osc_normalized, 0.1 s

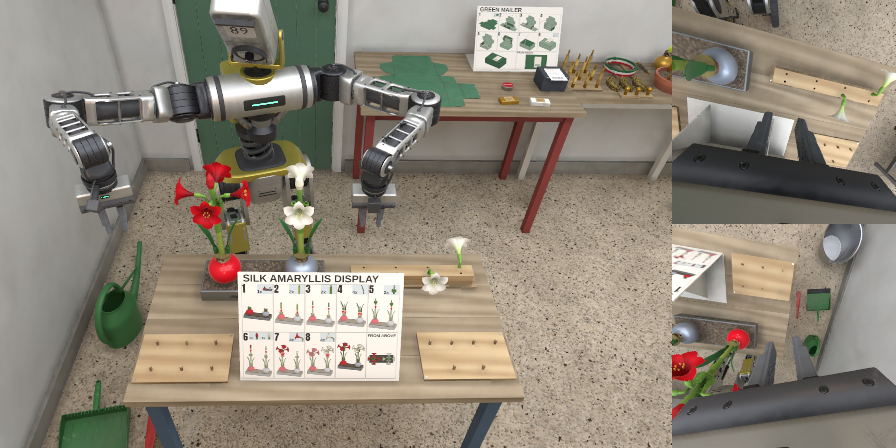R 416 -424 416, 0 0 -100, 6 -100 0, 24. L 457 198 299, -6 3 -100, 30 95 1, 32. Base. Camera 1398 -250 1254, -68 25 -68, 32 95 3

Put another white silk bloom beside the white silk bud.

[0.000, 0.000, 0.000, 0.000, 0.000, 0.000, 0.57, 0.032, 0.124, -0.105, 0.000, 0.000, 0.000, 0.41, 0.000, 0.000, 0.000]
